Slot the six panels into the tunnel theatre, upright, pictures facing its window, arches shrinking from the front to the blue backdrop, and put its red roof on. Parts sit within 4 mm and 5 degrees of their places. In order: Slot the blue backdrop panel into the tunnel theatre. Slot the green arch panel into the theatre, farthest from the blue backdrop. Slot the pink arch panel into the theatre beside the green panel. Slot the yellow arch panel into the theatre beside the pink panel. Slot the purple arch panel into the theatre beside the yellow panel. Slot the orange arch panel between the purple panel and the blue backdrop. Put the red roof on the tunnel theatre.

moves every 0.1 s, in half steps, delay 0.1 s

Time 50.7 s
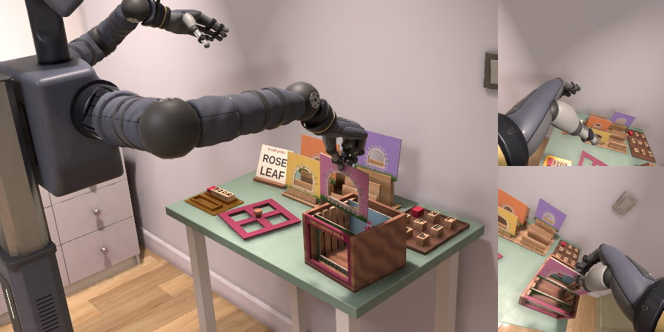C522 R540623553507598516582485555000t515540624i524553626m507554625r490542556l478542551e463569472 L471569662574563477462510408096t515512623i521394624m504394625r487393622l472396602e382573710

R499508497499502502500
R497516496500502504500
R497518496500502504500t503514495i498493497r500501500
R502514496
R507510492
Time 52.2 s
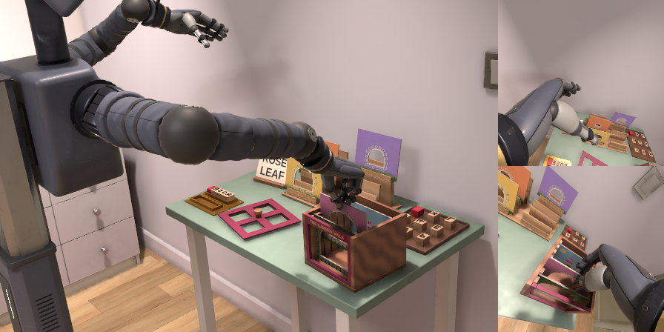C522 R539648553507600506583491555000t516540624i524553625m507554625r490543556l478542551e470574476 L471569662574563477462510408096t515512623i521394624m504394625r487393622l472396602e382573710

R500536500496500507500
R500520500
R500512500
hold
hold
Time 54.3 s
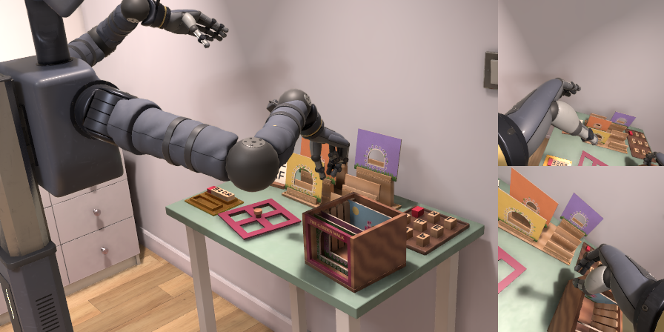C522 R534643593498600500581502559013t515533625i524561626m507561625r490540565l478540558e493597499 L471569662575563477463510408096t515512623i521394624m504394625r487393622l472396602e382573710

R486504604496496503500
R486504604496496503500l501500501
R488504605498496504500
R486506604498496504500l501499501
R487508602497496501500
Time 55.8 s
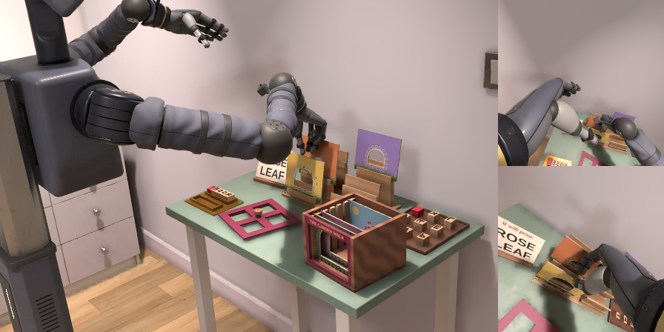C522 R528651653493600494577509564013t515533625i524561626m507561625r490540566l479539560e502610560 L471569662574563477462510408096t515512623i521394624m504394625r487393622l472396602e382573710

R498502499
R495514497
R494526494t500506500i500495500m500496500
R496526495501502498500m500495500
R497518496t500507500i500494500m500495500
R497510496500500500500t500506500i500494500m500495500
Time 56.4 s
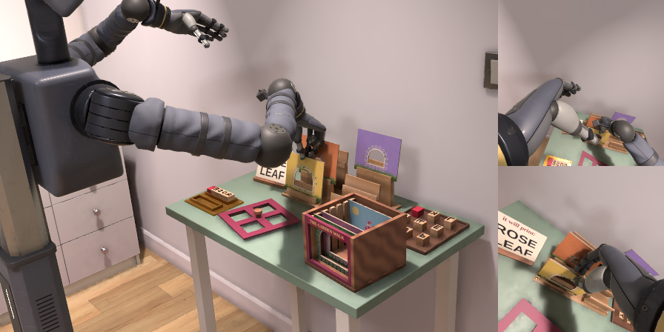C522 R527655652494600495577508563005t515537625i524557626m507557625r490540566l479539560e501612559 L471569662574563477462510408096t515512623i521394624m504394625r487393622l472396602e382573710

R496502498i500494500m500495500
Rt501505498i499498499m499498499
Rt501512495i499496497m499497497r500501498l500501498
Rt502517493i498494496m499495496r500500497l500500497
R500498500r500500497l501500497
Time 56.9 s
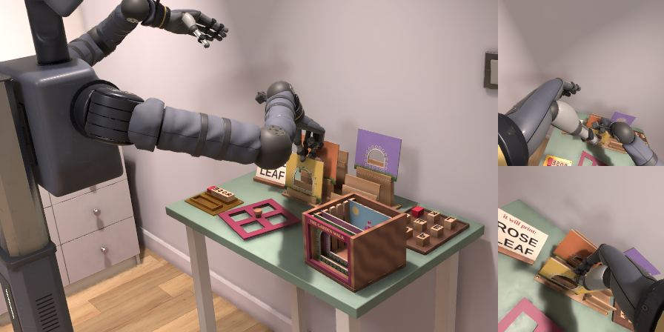C522 R526656652494600495577508563000t515540625i524553627m506554625r490540566l479539559e501612558 L471569662575562477462510408096t515512623i521394624m504394625r487393622l472396602e382573710

R502484501i498493497r500500497l501500497
R504466500t502514495i498492497m500493497r500500497
R508442489r500500497l500500498
R513428473r500500497l500500498
R518426446503502499500
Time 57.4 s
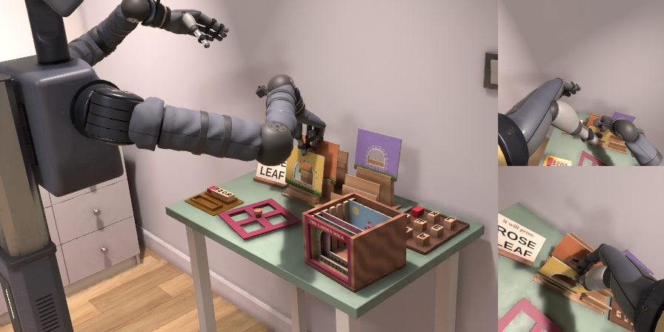C522 R527649651494600495577508563000t515541624i523554625m507555625r490540561l479539555e503610558 L471569662575562477462510408096t515512623i521394624m504394625r487393622l472396602e382573710

R518436421r500501497l500501498e513484427
R519446408505502498500
R518454405505502498500
R518456405505502498500r499501499l500501499
R517458402505502498500
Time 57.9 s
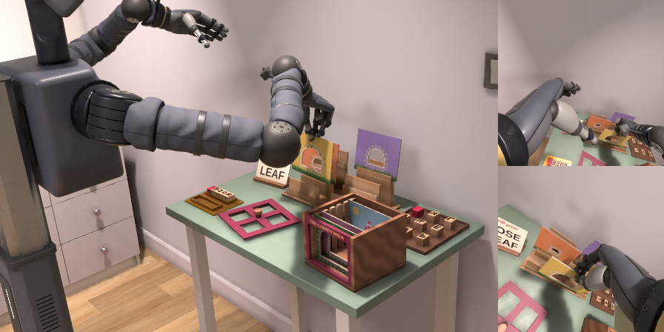C522 R532633631496600499578504562000t515541624i523554625m507555625r491541557l479540552e505604539 L471569662574563477462510408096t515512623i521394624m504394625r487393622l472396602e382573710

R517462402505504498500
R516464399505504498500r500501499l500501499
R517466398505504498500
R517468398505502498500
R516472399505502498500
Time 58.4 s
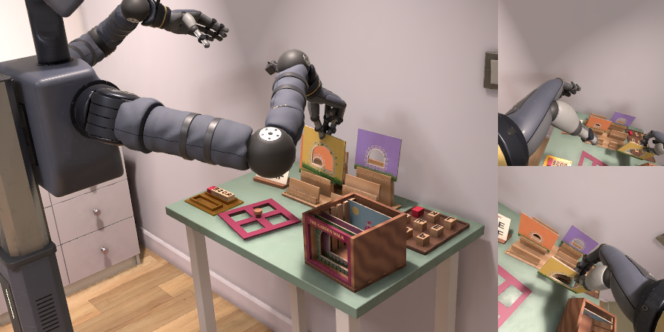C522 R536623605498600504580499560000t515541624i523554625m507555625r490542556l478542551e500598512 L471569662574562477462510408096t515512623i521394624m504394625r487393622l472396602e382573710

R517474398506504497500
R518478396506504497500
R518480396504502497500
R518488396504502497500
R517498398503502499500
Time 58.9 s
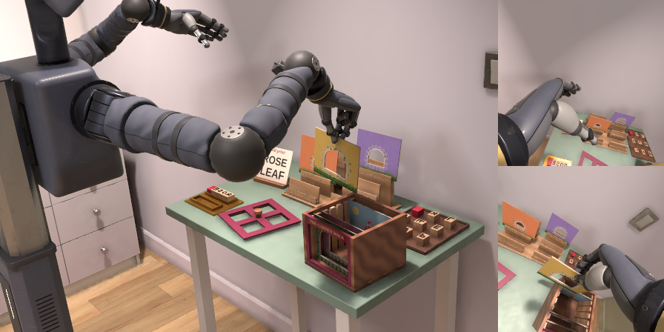C522 R540617578501600509581494558000t515541624i523554625m507555625r490542556l478542551e485587488 L471569662574562477462510408096t515512623i521394624m504394625r487393622l472396602e382573710

R515512410503502499500
R513524427503502499500
R507530454
R504526480
R500518496
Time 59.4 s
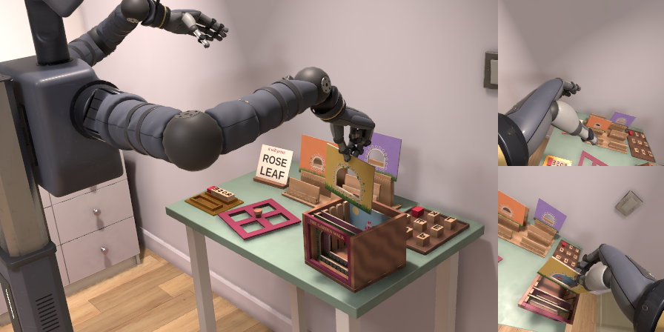C522 R544620556502599512582491556000t515541624i523554625m507555625r490542556l478542551e470576476 L471569662575562477462510408096t515512623i521394624m504394625r487393622l472396602e382573710

hold
hold
hold
hold
R498506499496500498500
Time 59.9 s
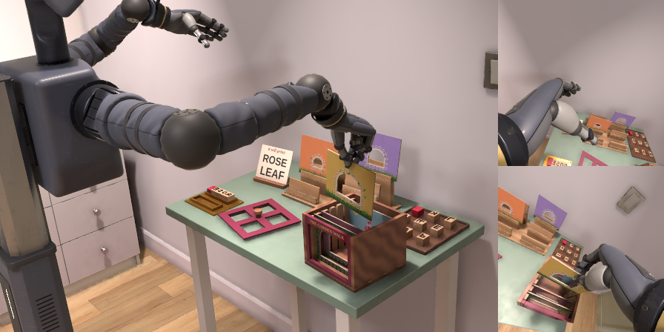C522 R544622556502599512582492556000t515541624i523554625m507555625r490542556l478542551e470575476 L471569662575562477462510408096t515512623i521394624m504394625r487393622l472396602e382573710

R496512498494500499500
R498516499
R501516498498500499500
R505512491
R507506488
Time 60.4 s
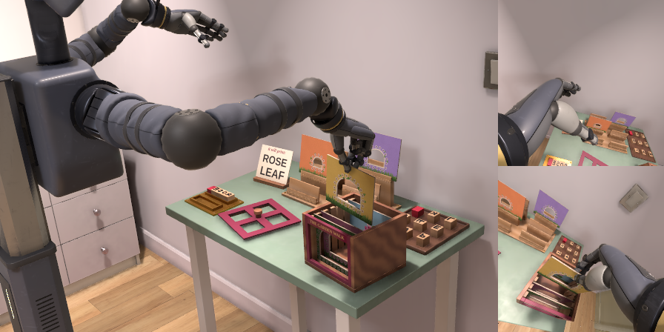C522 R543626555503600509582493556000t515541624i523554625m507555625r490542556l478542551e470576476 L471569662574563477462510408096t515512623i521394624m504394625r487393622l472396602e382573710

R504512493498500499500
R499524502496500498500
R492544511491500495500
R488560518489500492500
R490574515489500494500
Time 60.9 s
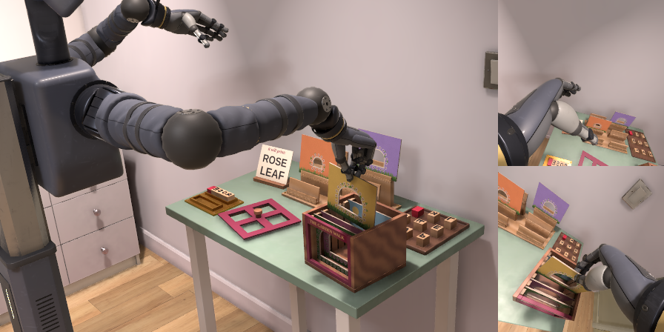C522 R544631554505600506582493557000t515541624i523554625m507555625r490542556l478542551e471576476 L471569662575562477462510408096t515512623i521394624m504394625r487393622l472396602e382573710

R495580509494500499500
R499578502
R500572500499500502500
R500554500498500504500
R500536500
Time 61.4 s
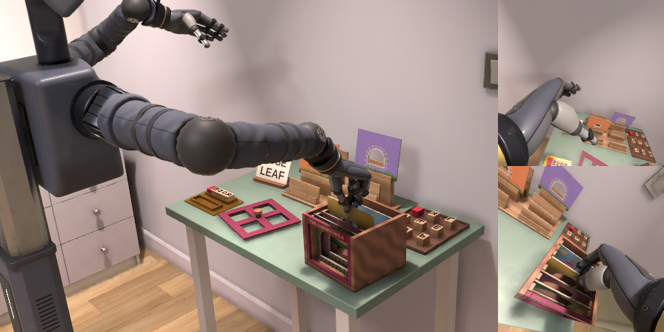C522 R543651556506600500582495557000t515541624i523554625m507555625r490542556l478542551e476580479 L471569662574563477462510408096t515512623i521394624m504394625r487393622l472396602e382573710

R500520500
R500512500
hold
hold
hold
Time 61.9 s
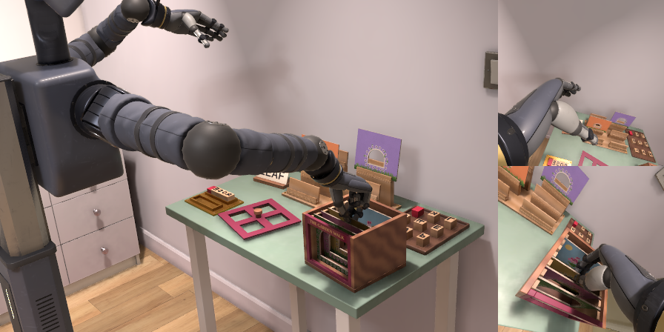C522 R543657556505600500582496557000t515541624i523554625m507555625r490542556l478542551e477582480 L471569662575562477462510408096t515512623i521394624m504394625r487393622l472396602e382573710

R500498500t501507498i499496499m499497499
R502494501t501500500i500499500m500499500
R502484501t500499500i500501500m500501500
R501472503t500498500i500503500m500503500
R500448504t500497500i500504500m500504500
R503426511t500494499i500505500m500505500r500499502l500499501
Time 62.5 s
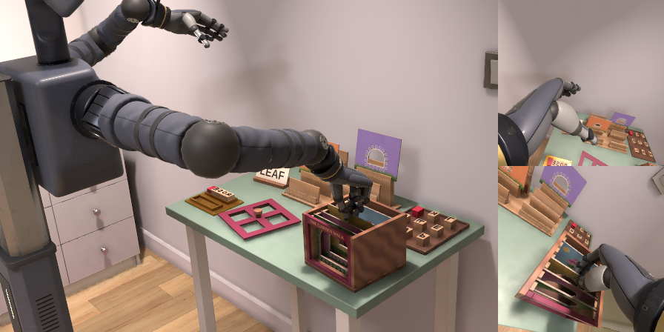C522 R543653557505600500582496557004t515538625i523557626m507557625r490542556l478542551e477582480 L471569662574563477462510408096t515512623i521394624m504394625r487393622l472396602e382573710

R513418535m500503500r500497503l501497503
R522422560499498502500r500499506l500499504
R531436581502498501500t500499500r500500504l500499503
R539452592502498501500r500500503l501499505e564554570
R539466599500496500500r500500502l501499504e567548585
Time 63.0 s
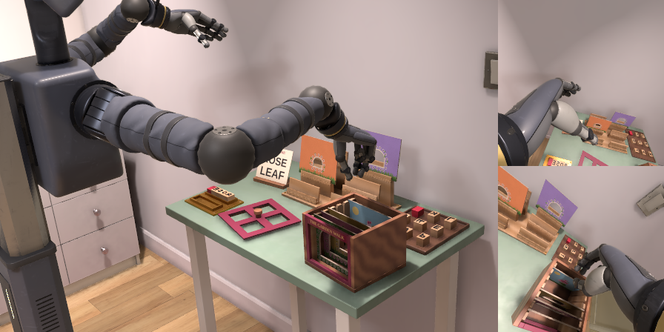C522 R550633573504600501581496558013t515533624i523561626m507560625r490540562l478539556e486590489 L471569662575563477463510408096t515512623i521394624m504394625r487393622l472396602e382573710

R538472601501496498500r500500502l501500504
R537480603503496499500r500500502l500500502
R538484601r500500502
R540490602501496498500r500500502
R539494604501496498500
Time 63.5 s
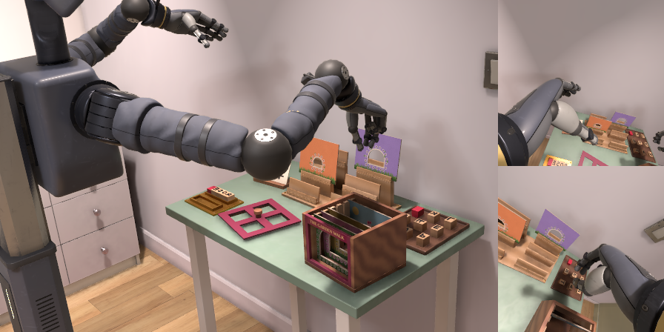C522 R559628597504600502580496560013t515533624i523561626m507560625r490540565l479539560e499597510 L471569662575563477463510408096t515512623i521394624m504394625r487393622l472396602e382573710

R539498604503498499500
R539502604504498497500
R539506604504496497500
R541510600
R537516591
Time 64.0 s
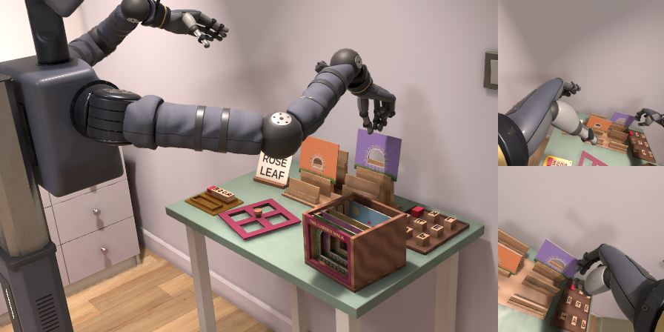C522 R570628625504600504577494563013t515533624i523561626m507560625r490540566l479539560e506599539 L471569662575563477463510408096t515512623i521394624m504394625r487393622l472396602e382573710

R530522578501500498500
R521524553
R514520528
R509514509
R504506500501500498500
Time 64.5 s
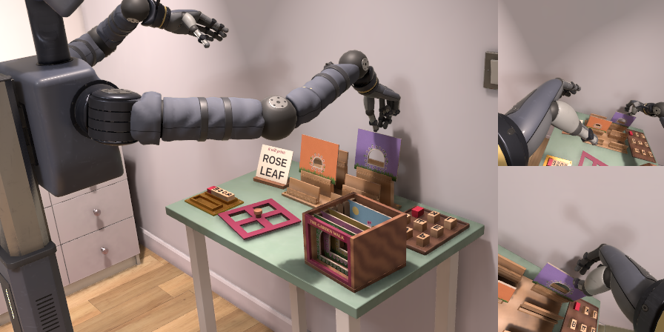C522 R576633640504600504577494563013t515533624i523561626m507560625r490540566l479539560e505597561 L471569662575562477463510408096t515512623i521394624m504394625r487393622l472396602e382573710

hold
hold
R496514498
R494526494501500498500t500504500i500495500m500496500
R495528493i500494500m500495500
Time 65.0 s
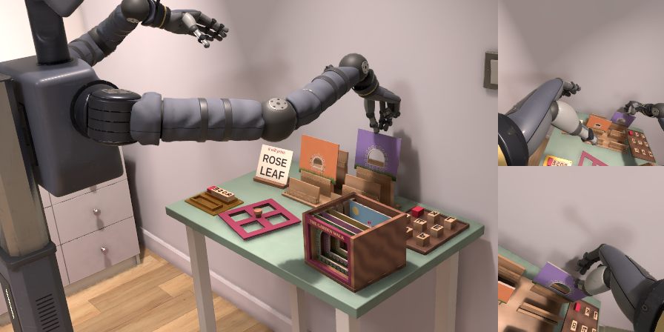C522 R576635640505600504577493563012t515533624i523561626m507560625r490540566l479539560e505598561 L471569662575562477462510408096t515512623i521394624m504394625r487393622l472396602e382573710

R497518494t500504500i500493499m500495500
R496508498t500504500i500493499m500495500
R496502500t500504500m500495500
Rt500501500i500499500m499499500
Rt501507497i499498498m499498498r500500499l500500499
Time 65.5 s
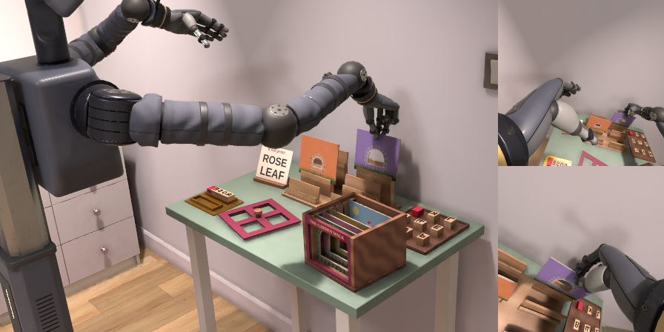C522 R575639639506600504577493563000t515537625i524552626m507553626r490540566l479539560e505601559 L471569662575562477462510408096t515512623i521394624m504394625r487393622l472396602e382573710

Rt502512495i498495498m499496497r500500497l501500497
R500498500t502513495i498494497m500495497
R502482501i499493497m500494497r500500497l501501497
R504462505i499493497r500500497l501500497
R510430508r500500497l500500498
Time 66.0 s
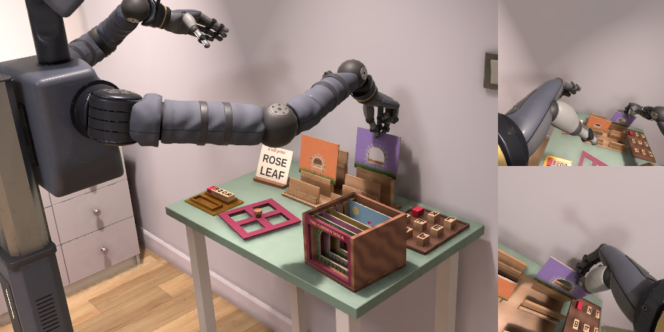C522 R576636639506600504577493563000t515539624i524552625m507553625r490540562l479539556e505600559 L471569662574563477462510408096t515512623i521394624m504394625r487393622l472396602e382573710

R511406506502500501500r500500497l500500498
R507394492
R498400471503502499500i498494498r500501497l500501498
R485426435
R473456408504502500500e513514398
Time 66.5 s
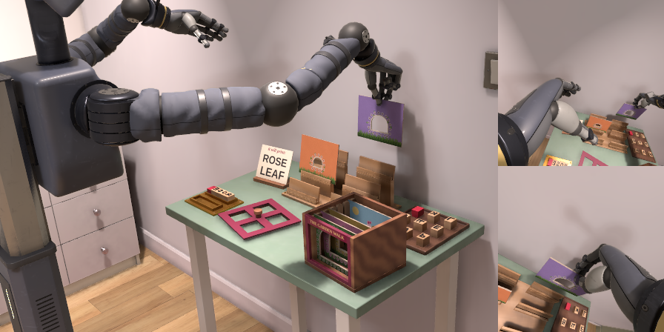C522 R577612636506600506577491563000t515539624i523552625m507553625r490540558l479540553e506589560 L471569662575562477462510408096t515512623i521394624m504394625r487393622l472396602e382573710

R466484392504504500500r499501499l500501499
R465498389504504500500
R462508390504504502500
R458512393505502503500t501512496r500501499l500501499
R458516393506502501500
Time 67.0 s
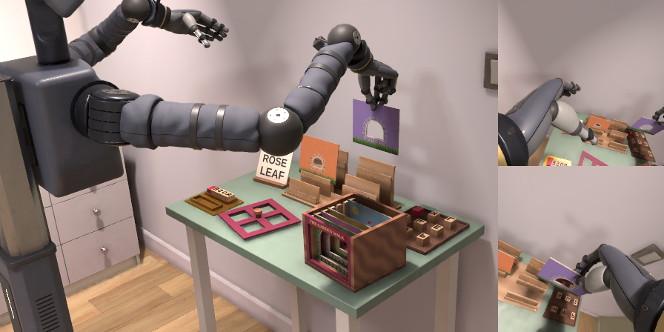C522 R567610608507599510579488560000t515539624i523552625m507553625r490542557l478541552e506593529 L471569662574563477462510408096t515512623i521394624m504394625r487393622l472396602e382574710

R461518392504504500500
R461520392504504502500
R461522392504502502500
R460524394504502502500
R461524396504502502500
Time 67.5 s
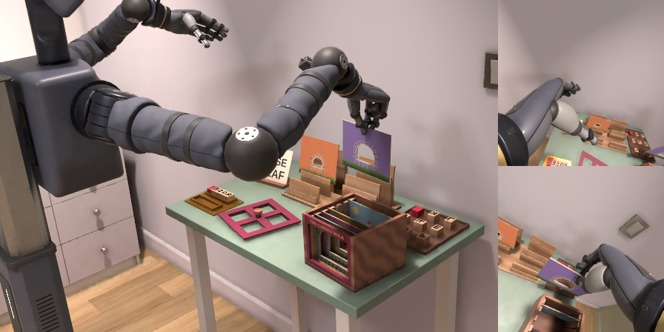C522 R556615580508599514581486557000t515539624i523552625m507553625r490542556l478542551e493592497 L471569662574563477462510408096t515512623i521394624m504394625r487393622l472396602e382574710

R465526406
R471528420502502501500
R481526444
R489522466
R496514486
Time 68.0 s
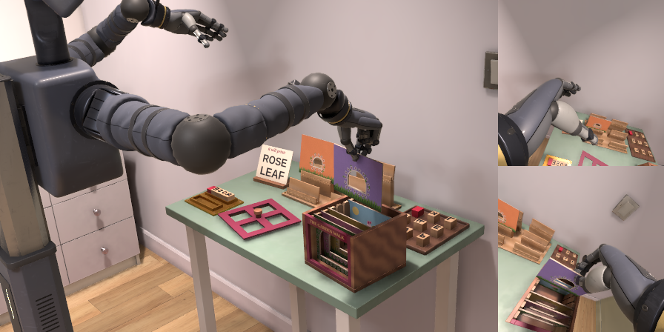C522 R549621560508598516582485555000t515539624i523552625m507553625r490542556l478542551e474578478 L471569662575562477462510408096t515512623i521394624m504394625r487393622l472396602e382574710

R499506497
hold
hold
R499506497501502503500
R499514497500504504500
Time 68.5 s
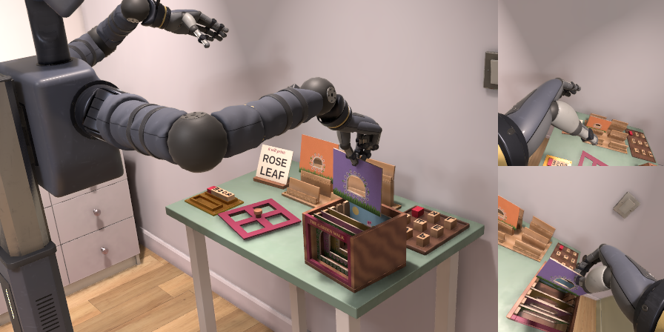C522 R548623559507599516582485555000t515539624i523552625m507553625r490542556l478542551e472577477 L471569662574563477462510408096t515512623i521394624m504394625r487393622l472396602e382573710

R500516496500504504500
R502514496
R507510492
R508508490m499495498r500501500
R504512493498500499500
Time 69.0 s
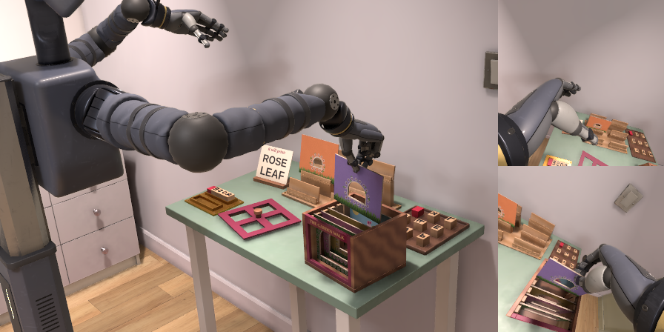C522 R549626557505599516584487553000t515539624i523552625m507553625r490542556l478542551e473577477 L471569662574563477462510408096t515512623i521394624m504394625r487393622l472396602e382573710

R497522501496500498500
R492542511492500493500
R488562518489500492500
R490574515489500496500
R495580509490500501500
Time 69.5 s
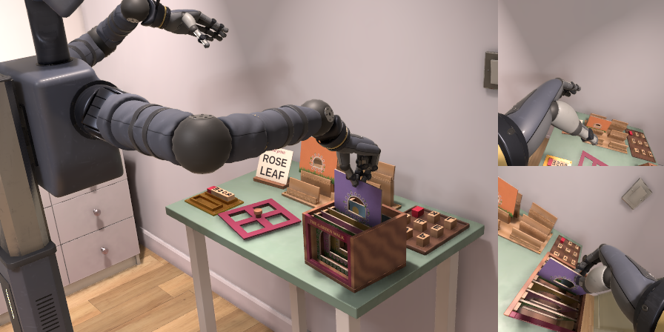C522 R548637559509599509583487554000t515539624i523552625m506553625r490543556l478542551e474578478 L471569662575562477462510408096t515512623i521394624m504394625r487393622l472396602e382573710

R501576503493500505500
R502570501496500507500
R502554501496500507500
R500536500497500505500
R500520500498500504500
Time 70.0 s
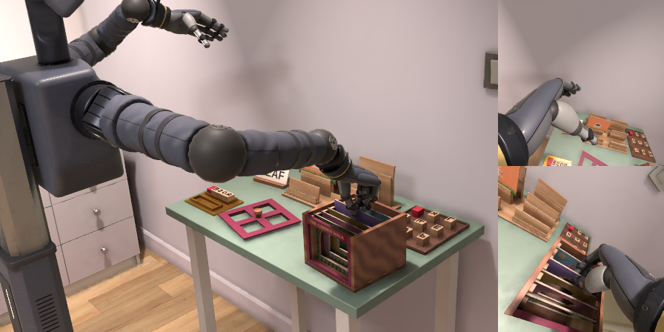C522 R548656559503600504584495555000t515539624i523552625m506553625r490543556l478542551e480585482 L471569662574563477462510408096t515512623i521394624m504394625r487393622l472396602e382573710

R500510500
R500504500
hold
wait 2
Rt501506498i499497499m500498499
R501494503t500501500i500499500m500499500
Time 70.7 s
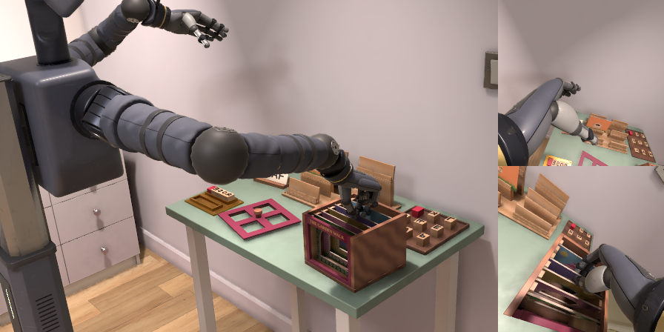C522 R548657559503600504584496555000t515539624i523552625m506553625r490543556l478542551e480586483 L471569662574563477462510408096t515512623i521394624m504394625r487393622l472396602e382573710

R501484503t500499500i500501500m500502500
R501472503t500498500i500503500m500503500
R499448502t500497500i500504500m500504500
R499430511499498502500t500496500i500507500m500506500r500499502l500499501
R496432541r500497503l501497503
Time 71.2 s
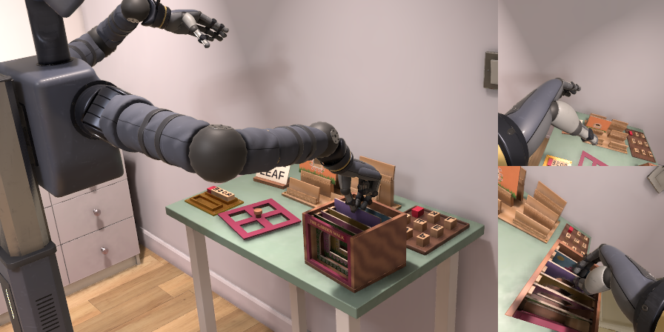C522 R548647560502600503583496555008t514534624i523557625m506558625r490543556l478542551e479584482 L471569662574563477462510408096t515512623i521394624m504394625r487393622l472396602e382573710

R493446576497498501500t501499500r500498506l500499504
R492464598496498503500t501500500r500499504l500499503
R491478607l500501504e556548569
R490488609498496504500r500500502l501499504e556540581
R489492608
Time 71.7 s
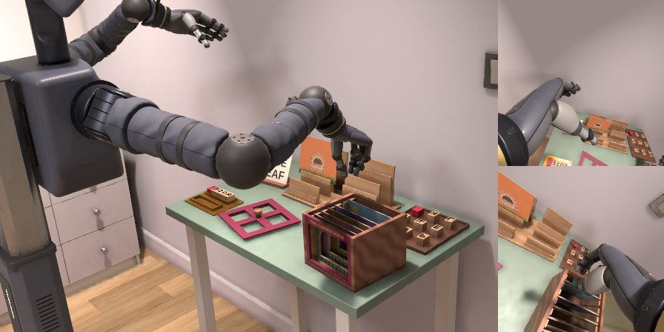C522 R546638582500600502583499556012t515533624i523560625m506560625r490540562l478540557e489593493 L471569662574563477463510408096t515512623i521394624m504394625r487393622l472396602e382573710

R488494610497496501500r500500502l501499502
R488496610496496503500r500500502
R489496611496496503500r500500502l500500501
R490498609496496503500r500500502
R490500609499496502500
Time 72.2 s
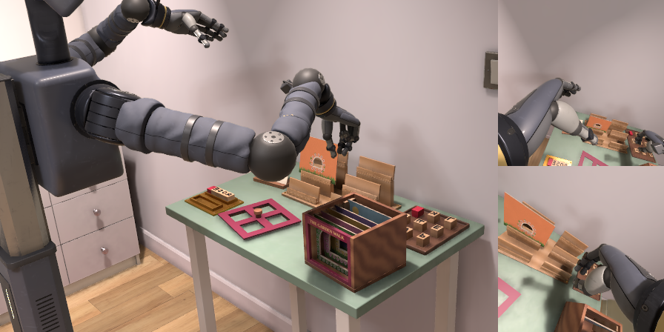C522 R544637611498600499580503560012t515533624i523560625m506560625r490540565l479539560e501602518 L471569662574563477463510408096t515512623i521394624m504394625r487393622l472396602e382573710

R488500610499496502500
R489502608497496501500
R488502610497496501500
R489506608499496502500
R488508605499498502500
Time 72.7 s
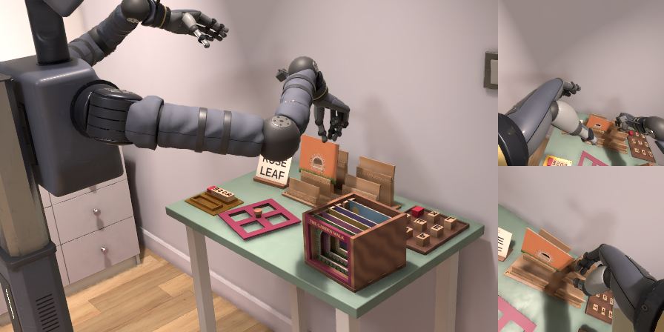C522 R541637640495600496578506563012t515533624i523560625m506560625r490540566l479539560e505603547 L471569662575563477463510408096t515512623i521394624m504394625r487393622l472396602e382573710

R488512596
R491514584500498500500
R494516556
R496516532
R498510512
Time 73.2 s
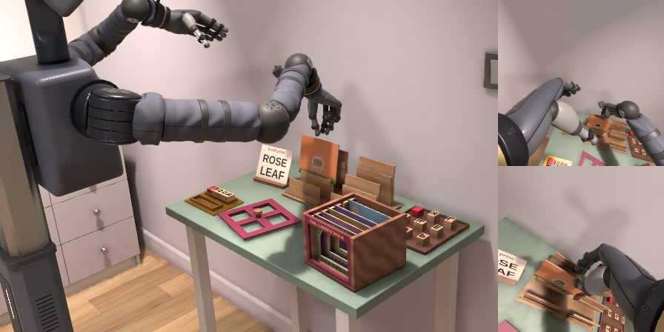C522 R539641661494600495577508564012t515533624i523560625m506561625r490540566l479539560e501602570 L471569662575562477463510408096t515512623i521394624m504394625r487393622l472396602e382573710

hold
hold
hold
R497514496
R494526494t500504500i501497500m500496500
